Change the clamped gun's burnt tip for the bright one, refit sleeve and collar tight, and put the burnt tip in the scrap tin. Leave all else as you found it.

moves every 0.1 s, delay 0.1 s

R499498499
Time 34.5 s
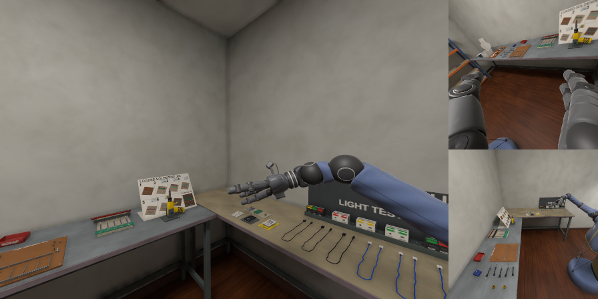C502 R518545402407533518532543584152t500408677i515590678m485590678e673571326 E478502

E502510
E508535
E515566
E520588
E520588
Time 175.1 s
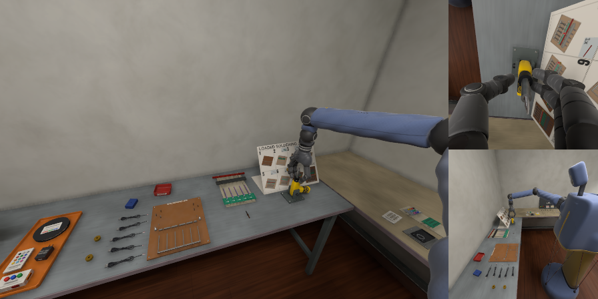C527 R608641441500600500451499587033t500472677i515527678m485527679e654537344 E484527

R500498500500450500500
R500499500500450500500e496496503
R500498500500449500500
R500497500500450500500
R500498500500450500500e495496504
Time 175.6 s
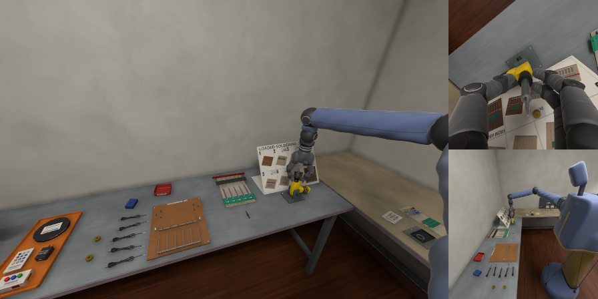C527 R609642442499600500401499516033t500472677i515527678m485527679e653535345 E484527

R500498500500450500500
R499498500500449500500e494491503
R498498500500449500500
R498497500501450500500
R498498500501451500500
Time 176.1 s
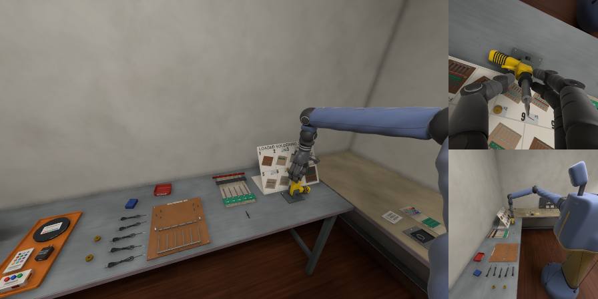C527 R609641443500600499427499431033t500472677i515527678m485527679e651530346 E484527

R499498499500450500500e494493504
R498498499500450500500
R497498499500449500500
R498498499500450500500e493493504
R498497499500449500500
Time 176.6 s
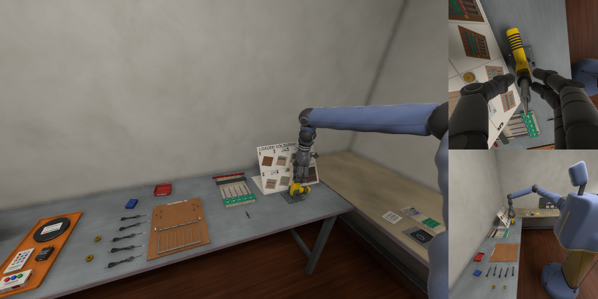C527 R608642443500600499509499400033t500472677i515527678m485527679e649526347 E484527

R498497498500449500500
R498498498500449500500e494491502
R498498498500448500500
R498498497500448500500
R498498497500447501500e494491502
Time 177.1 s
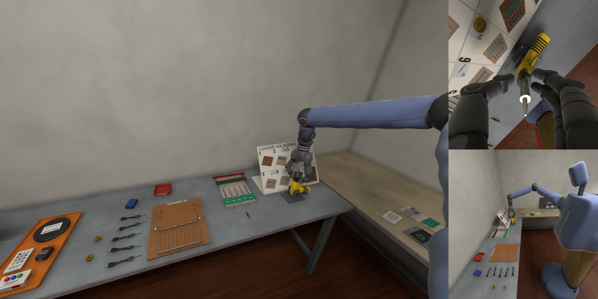C527 R607642443501600499585499447033t500472677i515527678m485527679e647521347 E484527

R499499497500447501500
R500498497500447500500
R500498497500458500500
R499497498500478500500
R499498499500493500500
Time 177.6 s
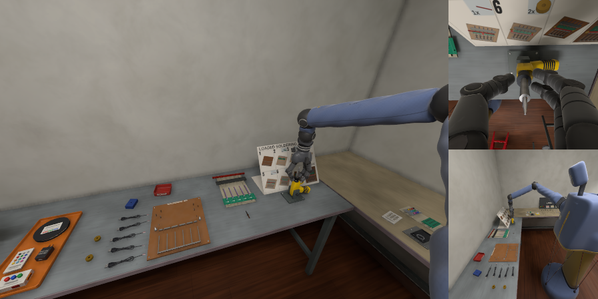C527 R607642442500600500596500529033t500472677i515527678m485527679e645516346 E484527

hold
hold
R499498498t500505500i500494500m500494500
R499498498501501500500
R499498498501502500500t500505500i500494500m500494500
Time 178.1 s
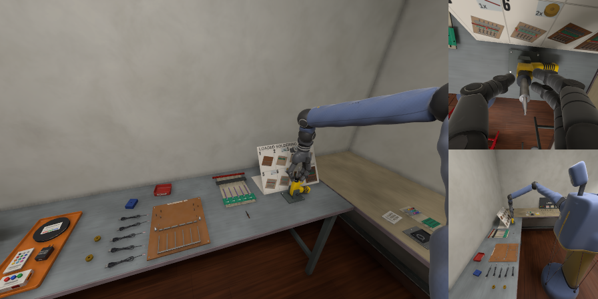C527 R607642442501600500595500531028t500474677i515525678m485524679e645516346 E484527

R499498498500503500500t500505500i500494500m500494500
R499498498500504500500t500505500i500494500m500494500
R499498499500506500500t500500499i500499500m500494500
R499498499500511500500t500505498i500496498m500496498
R499498499500518500500t500510496i500492497m500493497
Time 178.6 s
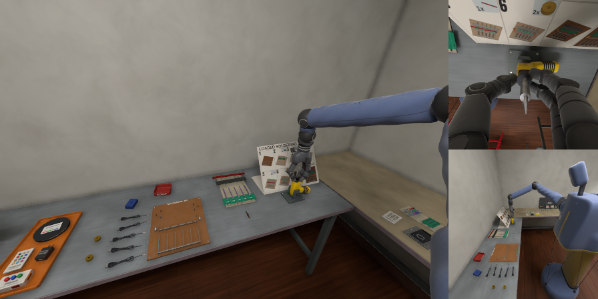C527 R607642442500600500597500523020t500477677i515520679m485518679e646517346 E484527

R499498500500532500500
R499498500500545500500m500494497
R500498500500551500500t500511496i500492497m500493497
R500498501500553500500t500512496i500491497m500492497
R500498500500553499500t500513495i500490496m500491496e500511504
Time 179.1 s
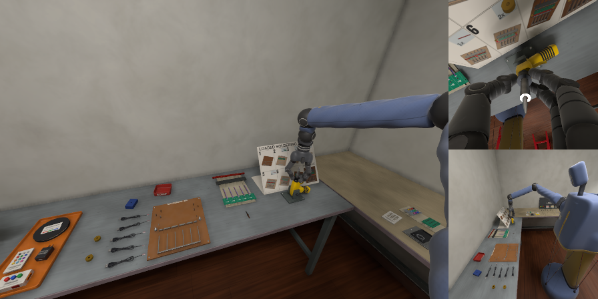C527 R607642442500600499589500455017t500479676i515519678m485518678e648523346 E484527

R500498500500551499500
R501498500500550499500
R501498500501550500500m500491497e502512502
R502498500501551500500
R502497499500551500500
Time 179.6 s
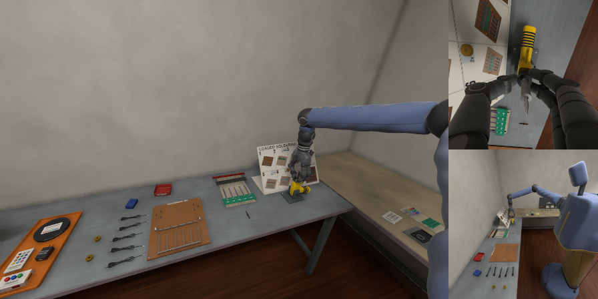C527 R608642443500600500519500402017t500479676i515520678m485518678e650528346 E484527

R502498499500551500500e500509503
R502498499500551500500
R502497498500550499500
R502498497500550499500e501509501
R501498497500551500500
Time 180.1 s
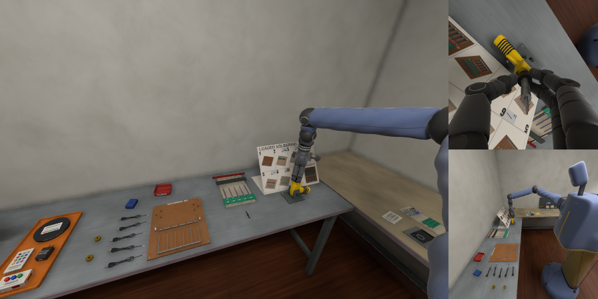C527 R608642443500600500433499425017t500480676i515520678m485518678e651532346 E484527

R501497497500550500500
R501498497500551500500e501507501
R500498497500550499500
R500497496500550499500
R500498497500550500500
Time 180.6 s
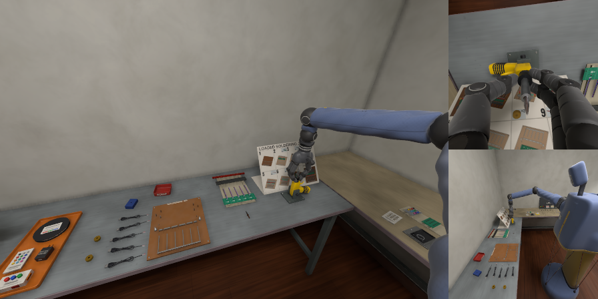C527 R609642442500600500400500506017t500480676i515519678m485519678e653536345 E484527

R500498497500551500500t500511496m500488496e500506501
R499498498500551500500
R499497499500545500500m500485494
R499498499500526500500
R500498499500510500500
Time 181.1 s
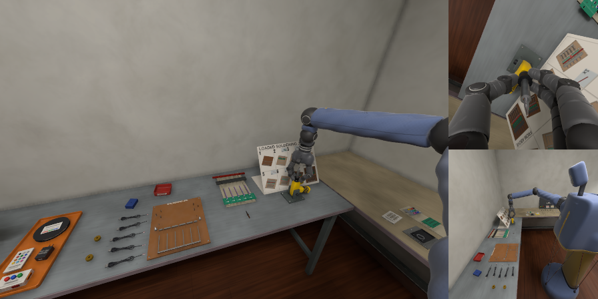C527 R608641441499600500438499579016t500480676i515518677m485520678e654539345 E484527

R501498499i500493498m500486495
hold
Rt500516494i500490497m500482494
Rt500526488i500482493m500475490e496495503
R502498500500501499500t500529485i500479491m500472487
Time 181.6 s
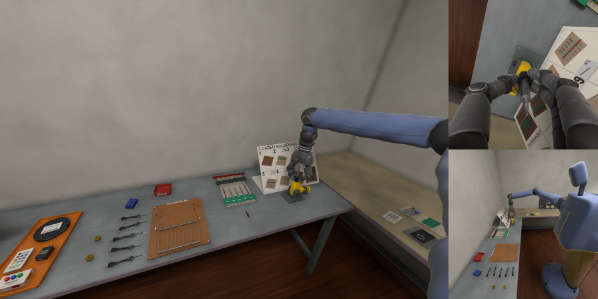C527 R608642441499600500441499581016t500481676i515517677m485520678e654538345 E484527

R502498500500503499500e496492502
R502498500500505499500e497495502
R502498500500509500500t500528486m500472488
R502498500500513500500
R502498500500517499500e498499501
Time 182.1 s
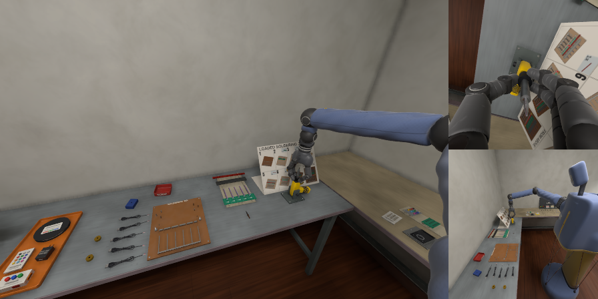C527 R608642442499600500451499587015t500481676i515516677m485520678e654537345 E484527

R502498499500519499500e496493502
R502498499500520499500
R502498499500520499500e497497502
R502498499500521499500
R502498499500518500500
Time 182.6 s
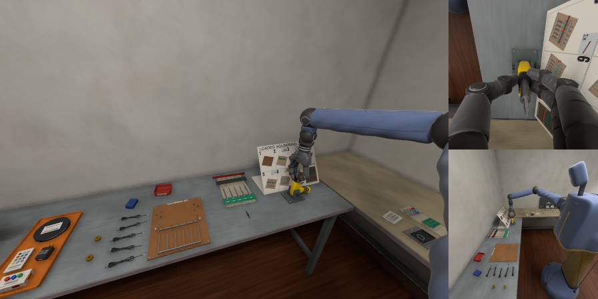C527 R608642441500600500483500598015t500481676i515516677m485520678e653534345 E484527

R503498499500511500500
Ri500482492m500471487
hold
R503498499
Rt500522490i500487495m500477491
Rt500511498i500499501m500489498
Rt500479508i500530508m500515504
Rt500443505i500550506m500545505
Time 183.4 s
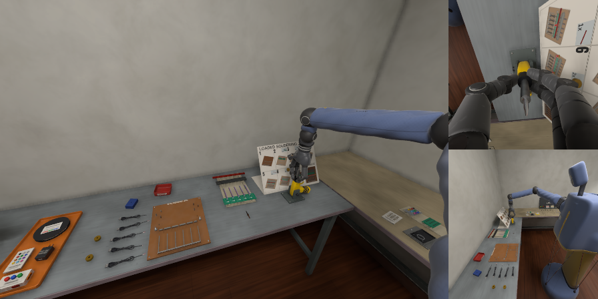C527 R608641441499600500491500600018t500479677i515519679m485521679e654534345 E484527

Rt500434500i500555501m500564500
Rt500454494i500546494m500551495
Rt500478493i500529493m500529493
hold
Rt500496498
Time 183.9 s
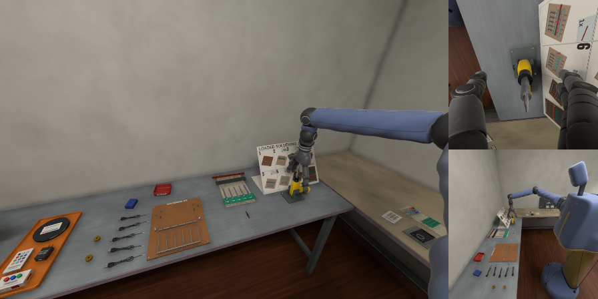C527 R608642441500600500492500600152t500411678i515587679m485588679e653534345 E484527

R500497498501498500500t500504499i500496499m500495499
R499493498501490500500t500512500i500488500m500488500
R499486498500479500500t500513500i500488500m500488500
R499476499500468500500t500510500i500489500m500489500e495487502
R498467499500460500500t500506500i500489500m500489500e494481501
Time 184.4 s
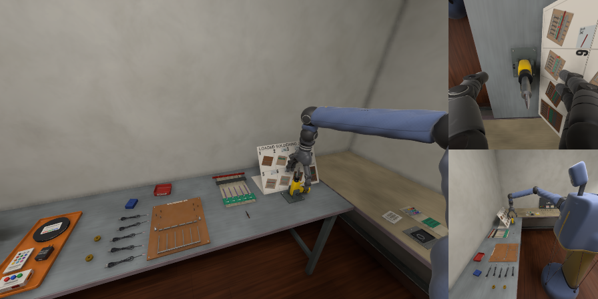C527 R608638441500600501472499596133t500422677i515577678m485577678e653532344 E484527

R496460498500454500500t500505500i500489500m500489500
R494459496500451499500t500505500i500489500m500489500
R486461493500448500500t500507500i500489500m500489500e493480500
R477468488499446500500t500508500i500489500m500489500e491479501
R466478484500445499500t500508500i500489500m500489500e490483503
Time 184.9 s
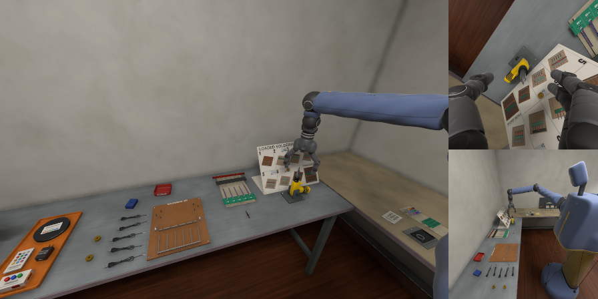C527 R604620440499600501409499541106t500432677i515560678m485560678e651521342 E484527

R459487480500446499500t500508500i500489500m500488500e490488505
R454494477499446500500t500509499i500488495m500488494e490491506
R451498476499445500500t500509500i500488490m500488489e488489507
R453503477499445500500t500509499i500487483m500487483e487493509
R457506479499445501500t500509499i500489487m500489488e487494509
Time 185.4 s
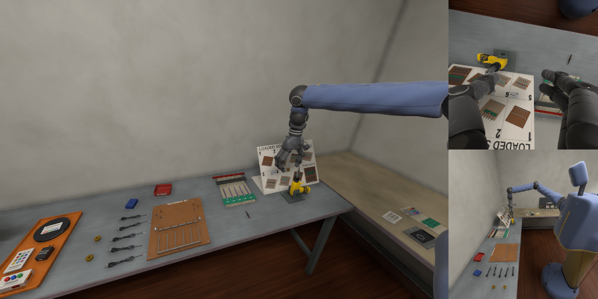C527 R582616429500600500416500446073t500445677i515540671m485540670e646514345 E484527

R463511481499446501500t500511491i500490492m500490493e488496509
R468515484499445501500t500512487i500490498m500491498e489498509
R474519487500446501500t500512484i500489499m500494499e490501509
R477523488500445501500t500511490i500495500m500495500e490502509
R479524488500446501500t500508495i500496500m500495500e490502509
